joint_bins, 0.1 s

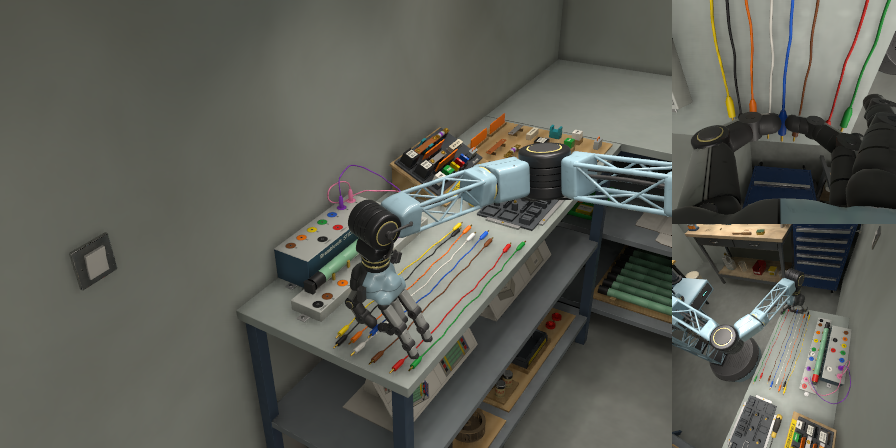R joints 23 101 94 90 76 -95 70, 761 241 49, 3 -3 -100, -100 8 -3, 4, tips 0 -16 158, 30 108 169, 0 11 161, -30 108 169. Torso joints 605. Base. Camera 141 1331 1099, 46 -71 -52, -86 -51 -7

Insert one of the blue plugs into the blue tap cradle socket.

130 121 123 135 119 126 120 0 128 128 128 128 128 128 128 128 128 128 128 128 128 128 128 128
